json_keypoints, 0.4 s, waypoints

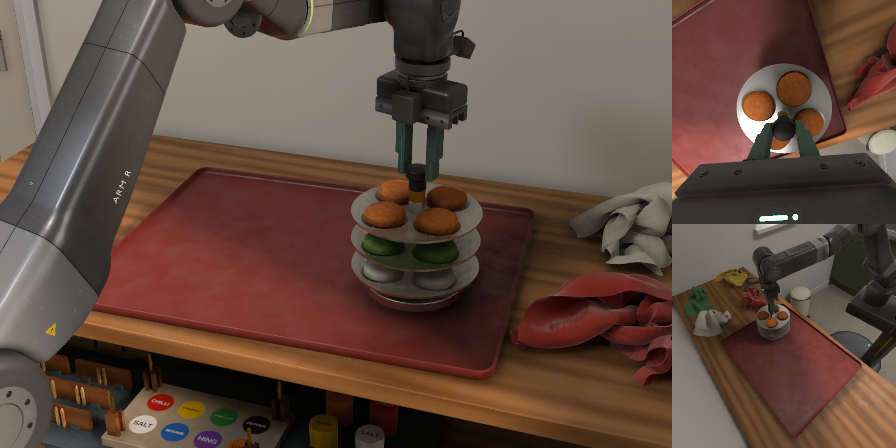R 369 592 193, 0 0 -100, 91 -42 0, 32. Base. Camera 502 -521 702, -19 86 -47, 98 21 -1
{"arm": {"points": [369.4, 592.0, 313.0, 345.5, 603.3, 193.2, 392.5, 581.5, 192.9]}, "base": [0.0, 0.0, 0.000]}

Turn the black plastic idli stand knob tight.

{"arm": {"points": [368.7, 592.0, 313.2, 366.1, 602.1, 193.2, 371.2, 582.7, 193.1]}, "base": [-0.6, -0.3, 0.000]}
